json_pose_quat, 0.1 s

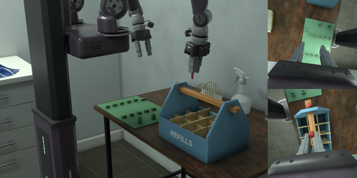R 365 -315 311, 1 20 -98, 100 -5 0, 16. L 419 103 305, -3 -35 -93, -100 5 2, 50. Base. Camera -675 -1377 701, 54 79 -30, 82 -57 -3
{"right": {"position": [0.365, -0.315, 0.311], "rotation": [0.069, -0.722, -0.685, -0.072], "gripper": 0.016}, "left": {"position": [0.419, 0.103, 0.305], "rotation": [0.136, 0.678, -0.712, 0.119], "gripper": 0.050}, "base": [0.000, 0.000, 0.000]}

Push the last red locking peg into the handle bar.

{"right": {"position": [0.361, -0.372, 0.312], "rotation": [0.067, -0.722, -0.685, -0.067], "gripper": 0.000}, "left": {"rotation": [0.136, 0.678, -0.712, 0.118]}}
